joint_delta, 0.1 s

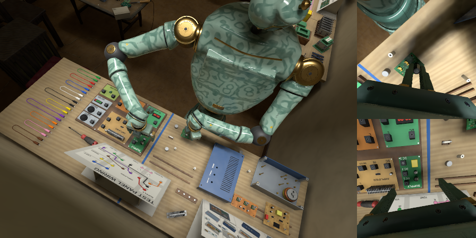R joints 56 62 -75 110 95 -93 75, 394 -313 130, 0 1 -100, 0 100 1, 110. L joints 44 0 -87 92 77 -114 69, 272 -79 55, 1 0 -100, 84 54 0, 16. Torso joints 399. Base. Camera 691 -104 1034, -45 -7 -89, -33 94 10

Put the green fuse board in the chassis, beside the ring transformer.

R500500500500500499501500 L539528512588590421574484 B500500500
